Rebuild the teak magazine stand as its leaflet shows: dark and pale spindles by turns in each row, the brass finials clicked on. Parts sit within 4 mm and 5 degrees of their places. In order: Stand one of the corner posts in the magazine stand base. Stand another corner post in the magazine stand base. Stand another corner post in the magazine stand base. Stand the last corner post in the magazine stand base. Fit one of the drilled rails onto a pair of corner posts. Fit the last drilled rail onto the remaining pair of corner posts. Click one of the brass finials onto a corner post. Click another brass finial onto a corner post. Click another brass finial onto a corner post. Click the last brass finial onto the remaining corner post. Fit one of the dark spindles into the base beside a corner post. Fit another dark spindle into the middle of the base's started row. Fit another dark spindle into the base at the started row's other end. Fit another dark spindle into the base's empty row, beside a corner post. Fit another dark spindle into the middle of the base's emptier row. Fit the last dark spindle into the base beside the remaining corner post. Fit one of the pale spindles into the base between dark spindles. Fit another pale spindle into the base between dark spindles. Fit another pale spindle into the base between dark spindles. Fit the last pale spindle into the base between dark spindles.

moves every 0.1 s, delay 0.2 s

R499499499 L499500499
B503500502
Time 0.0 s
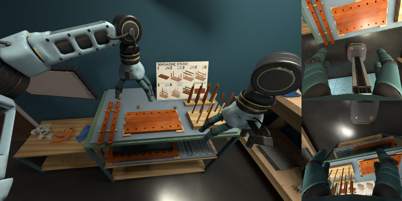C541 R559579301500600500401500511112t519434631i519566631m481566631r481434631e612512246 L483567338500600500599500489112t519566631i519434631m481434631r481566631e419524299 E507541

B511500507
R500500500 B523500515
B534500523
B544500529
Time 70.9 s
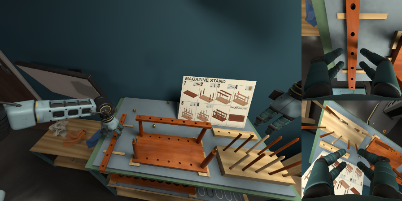C541 R604580313500600500408500461027t519479631i519522631m481521631r481479631e626554245 L447638339500600500599500488038t519527631i519473631m481473631r481527631e395554290 E507541

L501517500
L500518499t500495500i500506500m500505500r500495500
L499514499t500498500i500504500m500503500r500497500
L499509499t500489497i500517495m500517495r500483495
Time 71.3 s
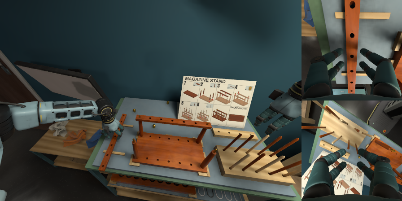C541 R604580313500600500408500461027t519479631i519522631m481521631r481479631e626554245 L447643339500600500599500488037t519526631i519473631m481473631r481527631e396556292 E507541

Lt500496500i500505500m500504500r500496500
Lt500497501i500503501m500503501r500500501
Lt500496499i500509498m500508498r500492498
Lt500485494i500525489m500525490r500475490
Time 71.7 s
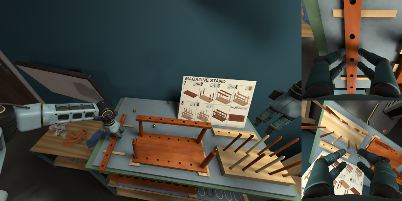C541 R604580313500600500408500461027t519479631i519522631m481521631r481479631e626554246 L447645339500600500599500488025t519521631i519479631m481479631r481522631e397556292 E507541

Lt500475488i500538477m500537478r500462479
Lt500475488m500537478r500463479
hold
L500498499
L500491499
L500480499i500537477
L499459500
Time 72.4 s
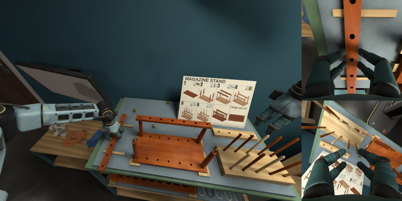C541 R604580313500600500408500461027t519479631i519522631m481521631r481479631e626554245 L447645339500600500599500488021t519519629i519482630m481482630r481519630e396556292 E507541

L499441499
L499425499
L501418498e493473491
L507415496e498471495
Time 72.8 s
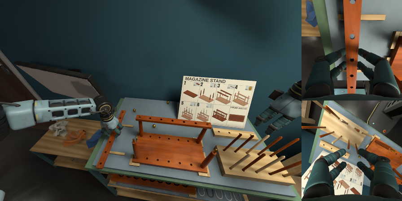C541 R604580313500600500408500461027t519479631i519522631m481521631r481479631e626554245 L447631339500600501599500488021t519519629i519482630m481482630r481519630e393551288 E507541

L517417491499501500500e505472501
L532428484499509500500e513474508
L547442476499519501500
L558460472499531501500
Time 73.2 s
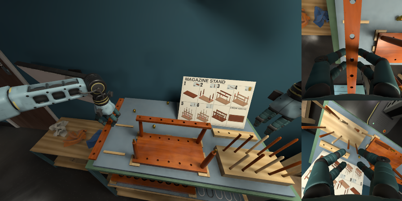C541 R604581313500600500408500461027t519479631i519522631m481521631r481479631e627554245 L450603338501600501599500488021t519519629i519482630m481482630r481519630e393542287 E507541

L564475469500539501500
L563487469499544500500
L561493469499546500500
L558495471499547499500e541491521
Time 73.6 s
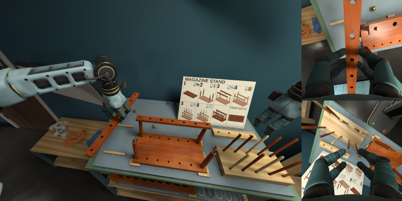C541 R604581313500600500408500461027t519479631i519522631m481521631r481479631e626554245 L470590329499600501588501453021t519519629i519482630m481482630r481519630e403536295 E507541

L557495471500547499500
L558495471500547499500
L560496470500547499500
L564496469499545499500
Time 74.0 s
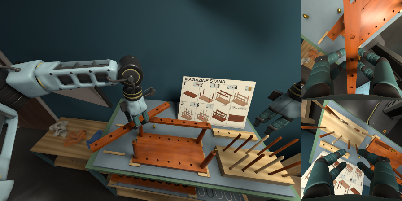C541 R604581313500600500408500461027t519479631i519522631m481521631r481479631e626554245 L490588320499600501551501414021t519519629i519482630m481482630r481519630e418533302 E507541

L564498468499541499500
L556508471500531499500
L543519477500520499500
L526524486500510499500
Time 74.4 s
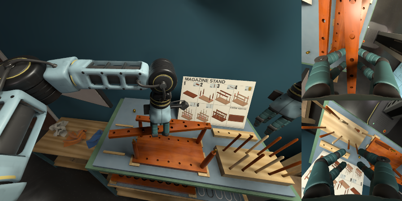C541 R604581313500600500408500461027t519479631i519522631m481521631r481479631e626554245 L512587310499600500501500400021t519519629i519482630m481482630r481519630e438533307 E507541

L513523492
L504517497
L500511498
L499505499
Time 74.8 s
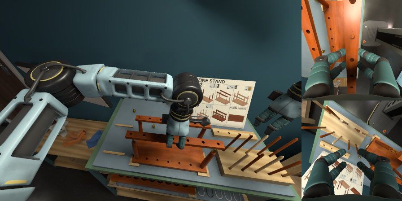C541 R604581313500600500408500461027t519479631i519522631m481521631r481479631e626554245 L521595305499600500488500401021t519519629i519482630m481482630r481519630e445537308 E507541

hold
hold
hold
L499500499e501497499
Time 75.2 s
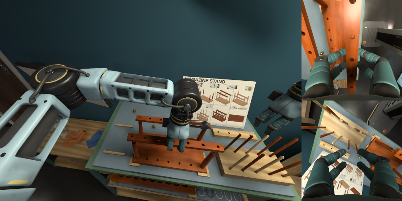C541 R604581313500600500408500461027t519479631i519522631m481521631r481479631e626554245 L521597305500600500488500401021t519519629i519482630m481482630r481519630e445538308 E507541

L498502500
L498504500
L499505500
L499506499
L499506499
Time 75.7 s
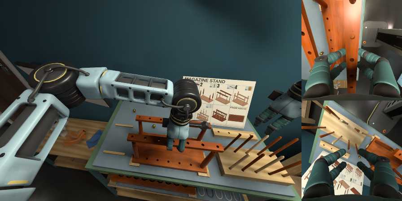C541 R604581313500600500408500461027t519479631i519522631m481521631r481479631e626554245 L521598306500600500488500401021t519519629i519482630m481482630r481519630e445537308 E507541

L498506499t500477489m500537477r500465480
L499505499
L499505499
L499506499
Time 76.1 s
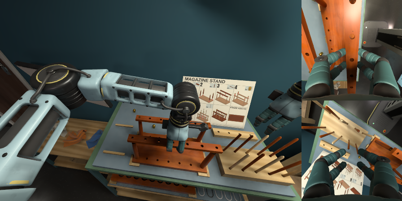C541 R604581313500600500408500461027t519479631i519522631m481521631r481479631e626554245 L521600306500600500488500401021t519519629i519482630m481482630r481519630e445538308 E507541

L499506499
L499506499
L499506499
L498506499
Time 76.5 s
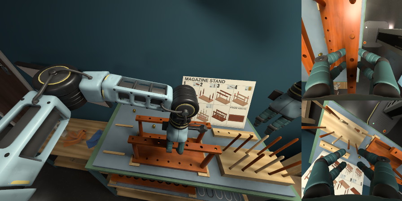C541 R604581313500600500408500461027t519479631i519522631m481521631r481479631e626554245 L521602306500600500488500401021t519519629i519482630m481482630r481519630e445539308 E507541

L498505499
L498504499
Lt500488496i500521491m500521491r500481493
L499501499t500501500i500501500m500499500r500499500
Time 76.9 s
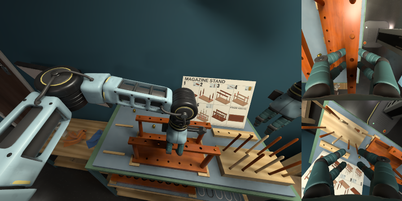C541 R604581313500600500408500461027t519479631i519522631m481521631r481479631e626554245 L521604306500600500488500401021t519519629i519482630m481482630r481519630e445540308 E507541

Lt500502500i500498500m500498500r500502500
Lt500504500i500496500m500496500r500504500
Li500496500m500496500r500504500
hold
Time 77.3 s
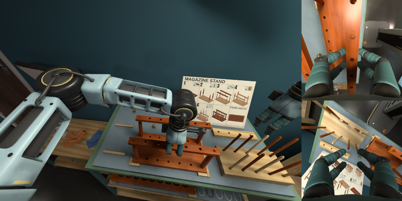C541 R604581313500600500408500461027t519479631i519522631m481521631r481479631e626554245 L521605306500600500488500401026t519522630i519479631m481479630r481521630e445540309 E507541

Lt500502500i500496500m500496500r500503500
Lt500502500i500496500
Lt500503501m500497500r500502500
hold
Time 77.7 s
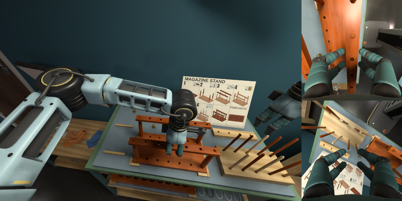C541 R604581313500600500408500461027t519479631i519522631m481521631r481479631e626554245 L521605306500600500488500401032t519524630i519476630m481476630r481525630e445540308 E507541

Lm500498501r500502501
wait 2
L499491499
L498481500t500496501i500504501m500505500r500495500
L497467505
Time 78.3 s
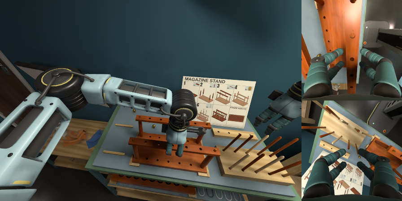C541 R604581313500600500408500461027t519479631i519522631m481521631r481479631e626554245 L521605306500600500488500401038t519527631i519473631m481472631r481528631e445540308 E507541

L494459510500498500500t500495500m500505500r500495500
L493460514500488503500t500495499i500506499m500507499r500493499
L491467516500476505500t500499500i500502500m500502500r500498500
L492477517499465508500
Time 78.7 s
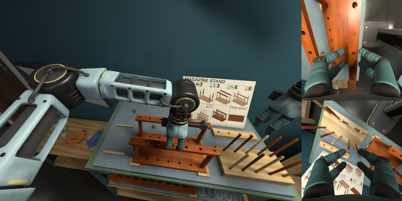C541 R604581313500600500408500461027t519479631i519522631m481521631r481479631e626554245 L521596307500600500489500401031t519523632i519476631m481476631r481524631e444537308 E507541

L492483518499459509500t500501500i500499500
L493487518498456510500m500499500r500501500
L493490518497455509500e513491496
L494491517495455508500e513494497
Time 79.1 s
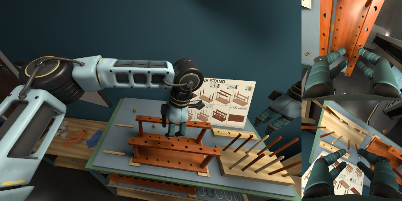C541 R604581313500600500408500461027t519479631i519522631m481521631r481479631e626554245 L518586314492600497530499405027t519522631i519478631m481479631r481521631e446531306 E507541

L495491517494455507500
L496492517493456507500
L496492517493456506500
L496492518492456505500
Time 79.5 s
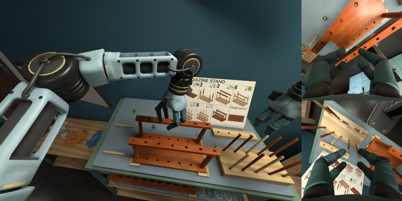C541 R604581313500600500408500461027t519479631i519522631m481521631r481479631e626554245 L516583320487598484575499434028t519522631i519478631m481478631r481522631e450530305 E507541

L496492518491456503500
L496492519491456501500
L496493520491456500500
L495493521491455499500
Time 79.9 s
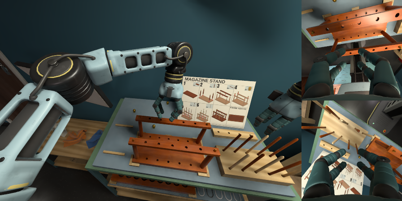C541 R604581313500600500408500461027t519479631i519522631m481521631r481479631e626554245 L515580326492595470597500475028t519522631i519478631m481478631r481522631e451532306 E507541

L495493521490455498500
L493492522491455497500
L493492523491456495500
L491494525492456494500e468501500
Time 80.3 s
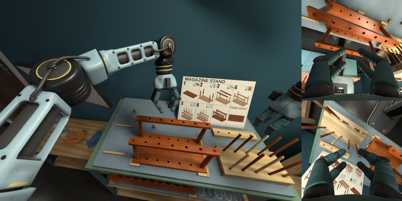C541 R604581313500600500408500461027t519479631i519522631m481521631r481479631e626554245 L514577334515590460594500535028t519522631i519478631m481478631r481522631e445534307 E507541

L490495527493456493500
L488498529494456492500
L488501531495457492500
L486510532497464492500
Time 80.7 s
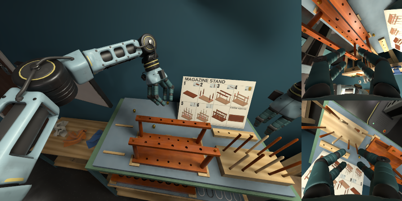C541 R604581313499600500408500461027t519479631i519522631m481521631r481479631e626554245 L512576343542585467563500578028t519522631i519478631m481478631r481522631e434535306 E507541

L486520531498472494500
L488540527499484496500
L491559521
L494576512
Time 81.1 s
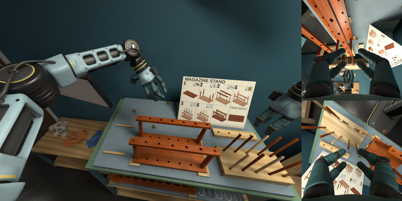C541 R604581313500600500408500461027t519479631i519522631m481521631r481479631e626554245 L509580355559579484526500597028t519522631i519478631m481478631r481522631e425539306 E507541

L497583505
L498585500
L499584498e512540502
L499577498e516536501
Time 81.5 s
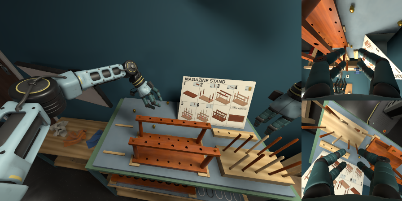C541 R604581313500600500408500461027t519479631i519522631m481521631r481479631e626554245 L507601359560578486522501597028t519522631i519478631m481478631r481522631e426548307 E507541

L499567498
L499549498
L499533498
L500518498
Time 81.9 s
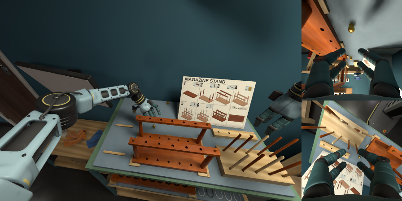C541 R604581313500600500408500461027t519479631i519522631m481521631r481479631e626554245 L507631359560578486522501597028t519522631i519478631m481478631r481522631e431564308 E507541

L499510498
hold
hold
hold
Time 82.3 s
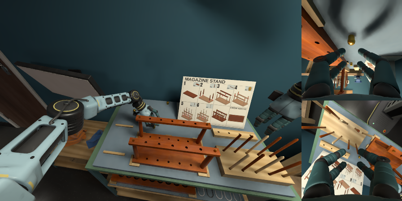C541 R604581313500600500408500461027t519479631i519522631m481521631r481479631e626554245 L507638359560579486523500597028t519522631i519478631m481478631r481522631e433567308 E507541

hold
L499505499
L498510498
L498515498
L498515498t500494500i500506500m500506500r500495500
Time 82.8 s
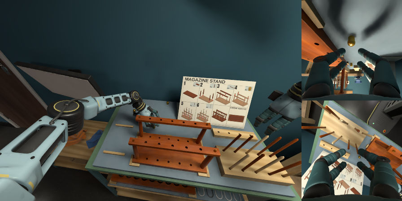C541 R604581313500600500408500461027t519479631i519522631m481521631r481479631e626554245 L507639359560579486523500597028t519522631i519478631m481478631r481522631e433568308 E507541

L499512499t500490500i500510500m500510500
L499508499t500495500i500507500m500505500r500495500
Lt500495500i500505500m500505500r500495500
Lt500501500i500500499m500503500r500495500
